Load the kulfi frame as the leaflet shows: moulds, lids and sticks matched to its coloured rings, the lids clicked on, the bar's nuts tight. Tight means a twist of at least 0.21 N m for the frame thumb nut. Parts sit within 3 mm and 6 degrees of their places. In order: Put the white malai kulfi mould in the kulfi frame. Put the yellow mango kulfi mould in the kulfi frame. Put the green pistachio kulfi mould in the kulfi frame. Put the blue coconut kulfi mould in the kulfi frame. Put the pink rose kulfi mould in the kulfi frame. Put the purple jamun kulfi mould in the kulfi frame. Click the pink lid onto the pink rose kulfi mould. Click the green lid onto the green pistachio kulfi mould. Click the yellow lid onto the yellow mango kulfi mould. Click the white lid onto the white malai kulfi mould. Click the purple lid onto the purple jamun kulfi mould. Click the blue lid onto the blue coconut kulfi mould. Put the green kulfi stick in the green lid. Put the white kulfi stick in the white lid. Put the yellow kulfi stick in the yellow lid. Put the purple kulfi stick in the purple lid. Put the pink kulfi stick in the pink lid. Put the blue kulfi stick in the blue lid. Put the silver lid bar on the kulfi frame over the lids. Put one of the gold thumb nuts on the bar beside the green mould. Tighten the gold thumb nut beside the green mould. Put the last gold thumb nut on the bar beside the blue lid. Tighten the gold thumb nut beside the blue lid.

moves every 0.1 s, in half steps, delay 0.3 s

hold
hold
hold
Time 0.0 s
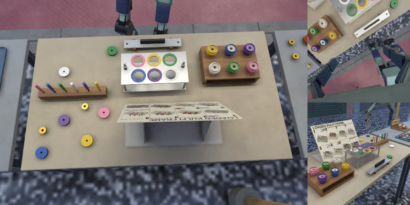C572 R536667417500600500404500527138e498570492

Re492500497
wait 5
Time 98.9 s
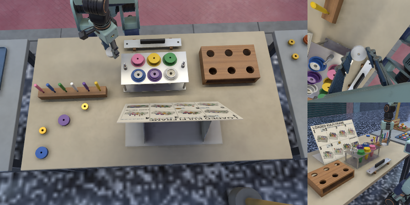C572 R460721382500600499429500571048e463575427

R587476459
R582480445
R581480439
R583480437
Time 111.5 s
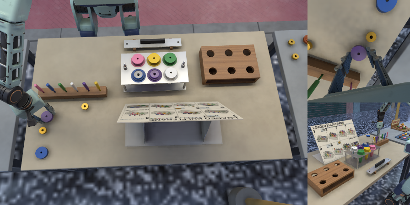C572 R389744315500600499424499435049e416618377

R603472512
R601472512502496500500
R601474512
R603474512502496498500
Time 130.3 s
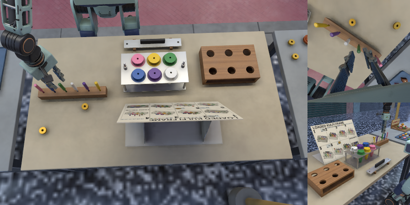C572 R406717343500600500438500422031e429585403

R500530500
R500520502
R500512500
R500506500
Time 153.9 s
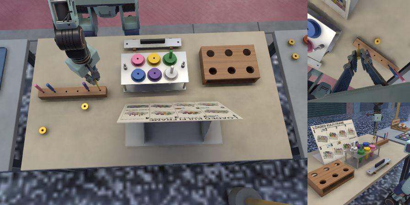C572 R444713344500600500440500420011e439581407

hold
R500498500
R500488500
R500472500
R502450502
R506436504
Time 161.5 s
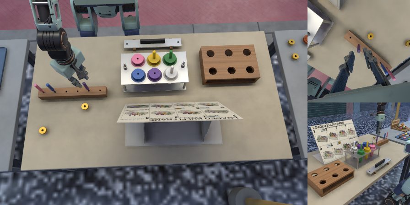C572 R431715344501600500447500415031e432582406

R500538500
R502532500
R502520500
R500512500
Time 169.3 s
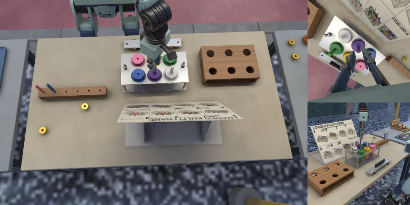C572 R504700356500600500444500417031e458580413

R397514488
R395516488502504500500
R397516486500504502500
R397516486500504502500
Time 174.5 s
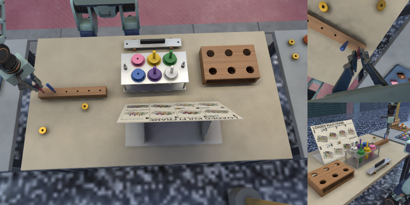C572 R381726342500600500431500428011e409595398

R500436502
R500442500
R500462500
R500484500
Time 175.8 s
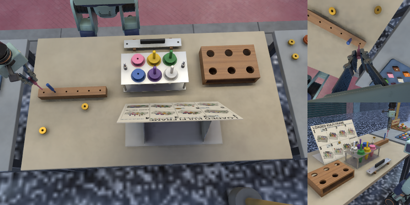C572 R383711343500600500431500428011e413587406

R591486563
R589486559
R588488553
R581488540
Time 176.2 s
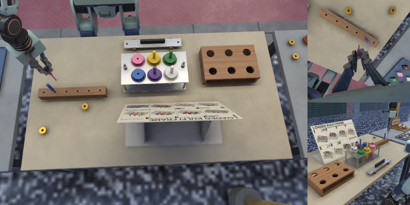C572 R400708354500600499432499427011e422579414

R578488526502500500500
R574488516
R573488512
R571488510
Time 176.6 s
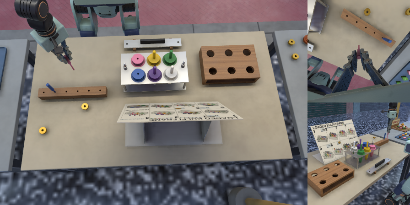C572 R419706364500600499432499427011e431573425

R571488510
R571490510
R571490510
R571488508
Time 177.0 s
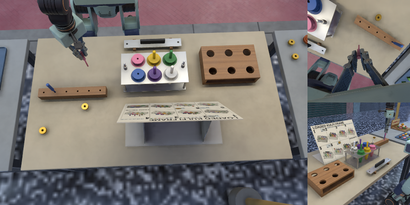C572 R435703367499600500432499427011e437571430

R571488510
R571488510
R573488510
R571488508
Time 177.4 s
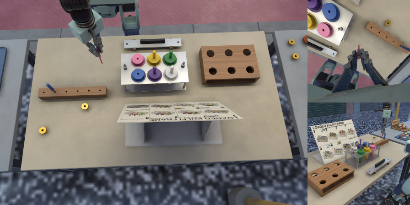C572 R452700369499600500432499427011e441570434

R571488508
R569490511
R571490510
R567490511
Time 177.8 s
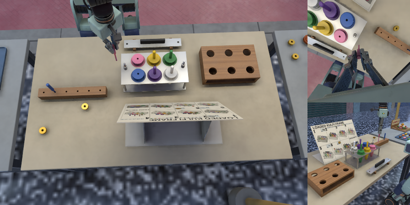C572 R468697371499600500432500427011e444570435

R563490509
R547492506
R528496504
R514498501
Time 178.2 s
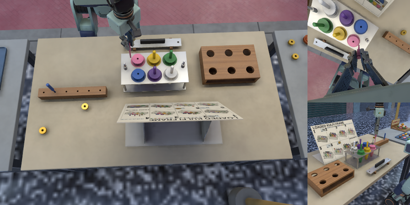C572 R483695374500600500432500427011e447571433

hold
hold
R500500500
hold
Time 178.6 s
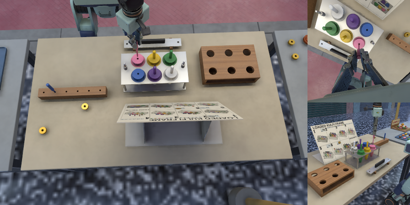C572 R488694374500600500432500427011e448571433

R500502498500498500500
R500506498
R500514498
R498520500
R500526500498500500500
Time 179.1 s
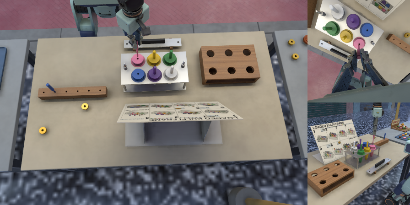C572 R488695374500600500432500427011e448571432

R500532498
R500542498
R500554498
R500552498
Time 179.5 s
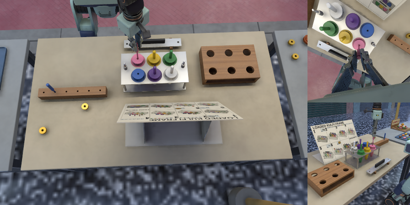C572 R487701374500600499432499427011e449572428

R502544500
R500528500
R500514500
R500504500
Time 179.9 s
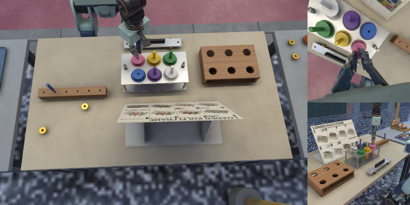C572 R487711373500600500432500427011e451575422

hold
hold
R500502500500500500514
R500502500500500500512
hold
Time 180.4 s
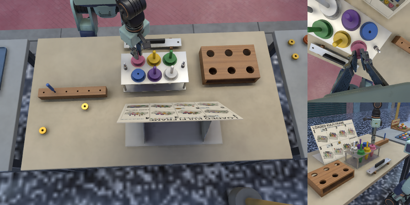C572 R487713373500600499432499427011e452576419

hold
R500500500
hold
hold
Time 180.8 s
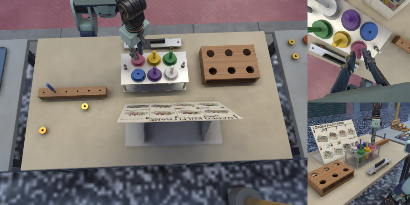C572 R487714373500600499432499427024e452576419

R500486500
R500470500
R500446500
R494430498
R479436494
R459456485502502500507
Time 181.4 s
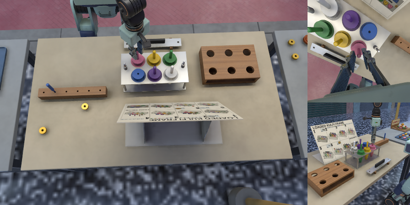C572 R488711373500600499432499426024e451575421

R432486477
R413508469500504500500
R407518467
R405520467500504502500
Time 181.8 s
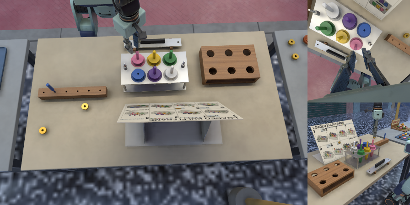C572 R481697371500600499432500427025e446571431

R403520468500504502500
R403520466500504500500
R405518467
R405518465500504502500
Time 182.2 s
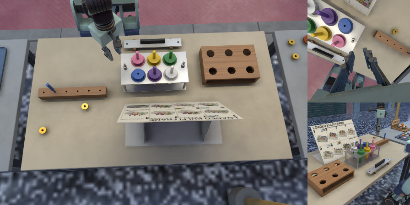C572 R463701365500600500430500429031e443572428

R407518465
R405520467498504502500
R403520468
R405518467498504500500
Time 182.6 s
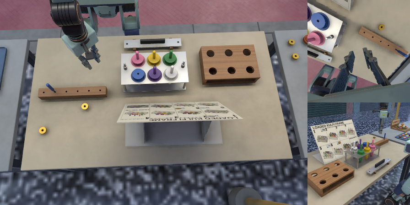C572 R441705358501600500428501431031e437574422

R405520465
R407520465500504502500
R407518467500504502500
R413516471498504502500
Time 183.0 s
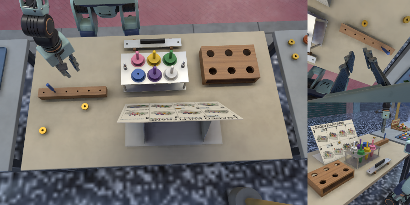C572 R420709350501600500426500433031e429578414

R434512477
R459508485
R483504493
hold
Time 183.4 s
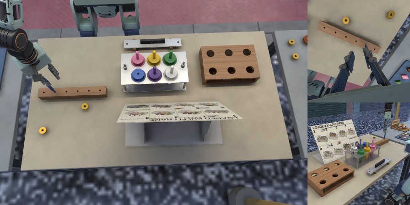C572 R399713344500600500424500435031e419585407

hold
R500506500
R500518500500502500500
R500532502
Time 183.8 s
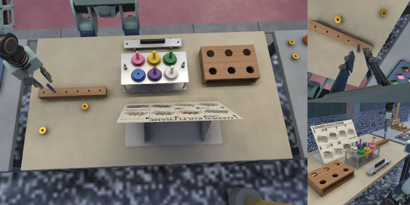C572 R394715342500600500424500435031e417587405

R498538502
R498538502
R500530500
R502522500
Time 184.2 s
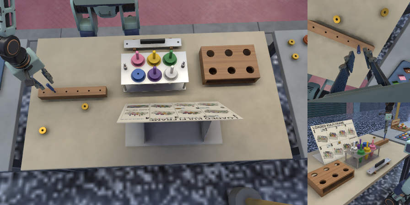C572 R394720342500600500424500435031e416589402

R500514500
R500506500
hold
R500500500500500500476
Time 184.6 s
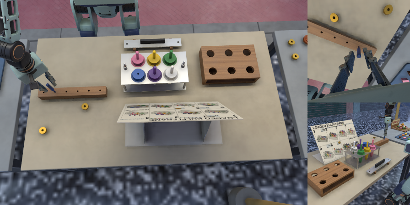C572 R394725342500600500424500436031e415591400

hold
hold
hold
hold
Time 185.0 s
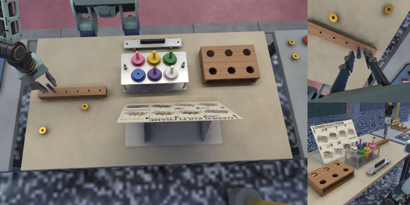C572 R394726342500600500424500435029e414591399

hold
hold
hold
R500486500
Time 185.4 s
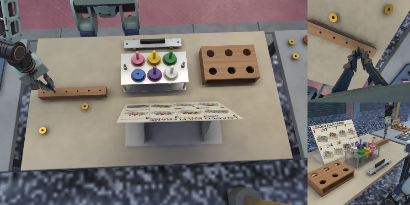C572 R394726342500600500424500436011e414592399

R500470500
R500450500
R500438500
R500446500
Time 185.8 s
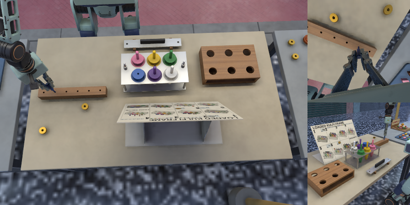C572 R394724342500600500424500435011e415591400

R500462500
R500482500
hold
hold
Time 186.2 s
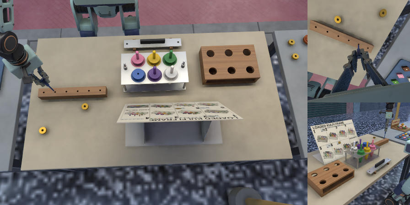C572 R394713342500600499424499435011e417586406

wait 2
R514498503
R533494505
R559488509
R581484514500498500500
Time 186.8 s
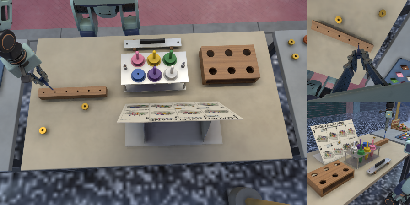C572 R394711342500600500424500435011e418585407

R593482515
R597482514
R599482514502498498500
R600482516
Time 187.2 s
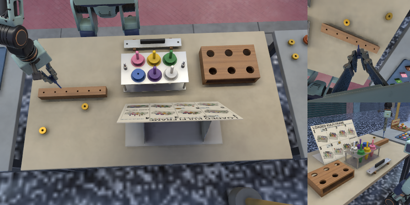C572 R406709344500600499424499435011e424581410

R600482516
R599482514500498500500
R599482514
R598482516
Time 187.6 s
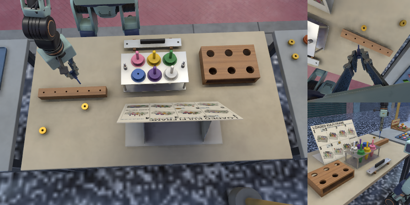C572 R428705347500600500425500434011e433577415

R600482516502498498500
R599482514
R599482514
R597482514500498500500
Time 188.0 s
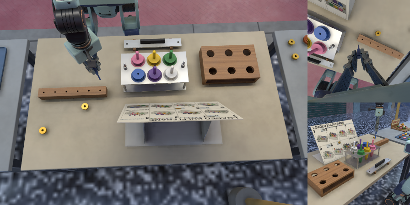C572 R450701350499600499425499434011e440575419

R597480514
R587484513
R565488509
R541492507
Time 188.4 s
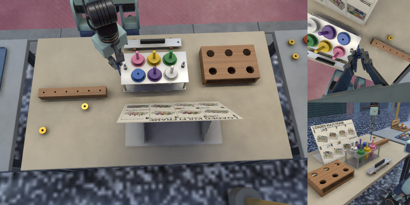C572 R472697353499600500426499433011e446575420

R518496503
R506500502
hold
hold
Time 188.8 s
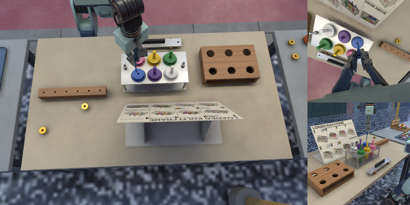C572 R487694356499600500426499432011e450575420

hold
hold
hold
R498500500
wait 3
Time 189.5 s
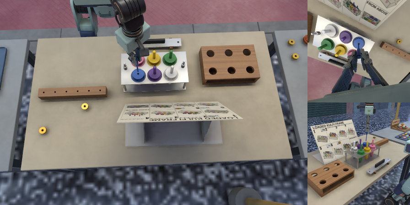C572 R488694356500600500426500433011e450575420

R500502498
R500508498
R500514498
R502520498500498498500
R502526498
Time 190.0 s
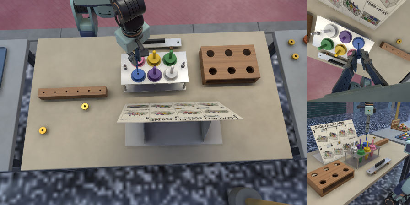C572 R488694356500600500426500432011e450575420

R500532500
R500542500
R502554498
R502556498
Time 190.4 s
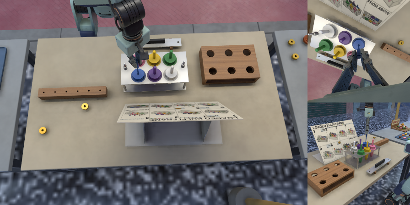C572 R488700355500600500427500432011e451577416

R500548500498500500500
R500532500
R500516500
R500506500
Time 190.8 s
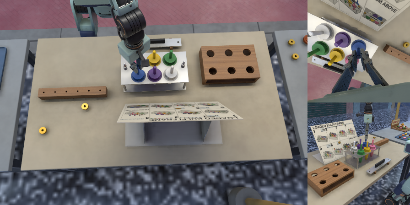C572 R488712355500600500427500432011e453581410

hold
hold
R500504500500500500514
R500504500500500500512
R500502500
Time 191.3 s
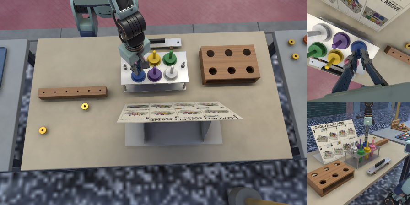C572 R488713355500600499427500432011e454581409

hold
hold
hold
R500486500
R500470500
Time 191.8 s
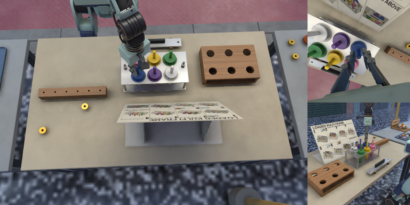C572 R488714355500600499427500432024e454581408

R500446502
R500430504
R504438520500494500500
R505460542502484502510
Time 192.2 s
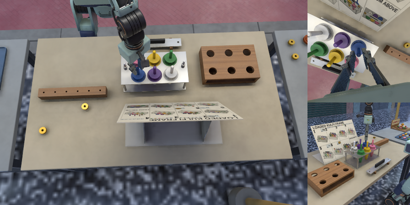C572 R488709355500600499427500432024e453580410

R509488567502476502500
R513514587500470500500
R514526597500466500500
R514526599502466500500
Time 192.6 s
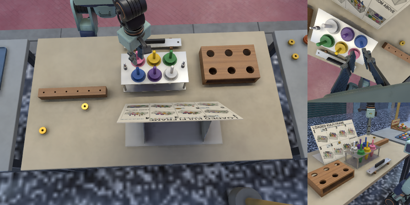C572 R489698364500600500434500424031e451574423

R514526597502466500500
R514526597502466500500
R514528597500466500500
R513532589500466500500
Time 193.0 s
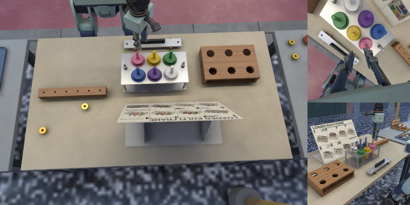C572 R492703383500600499453500412034e450572430

R510542569502468500500
R508554546502470500500
R504566522502472500500
R503570508502474500500
